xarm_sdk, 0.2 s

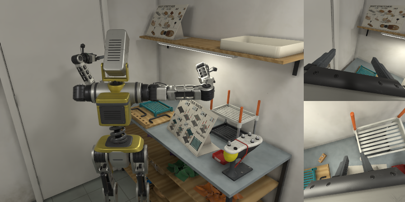R 344 -614 342, 28 -41 -87, -83 -56 0, 36. L 490 220 575, 90 -43 -7, -43 -90 -7, 110. Base. Camera -1224 -275 914, 92 5 -38, 4 -100 -3
right.set_servo_cartesian([344.3, -613.8, 342.0, -179.7, -30.0, -56.3])
right.set_gripper_position(279)
left.set_servo_cartesian([490.3, 220.4, 574.8, -134.4, -84.3, -71.1])
left.set_gripper_position(850)
base.move(0.0, 0.0, 0.0)

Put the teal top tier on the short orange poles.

right.set_servo_cartesian([385.9, -580.8, 344.9, -179.7, -30.4, -56.4])
left.set_servo_cartesian([490.7, 220.4, 574.7, -134.6, -84.3, -71.0])
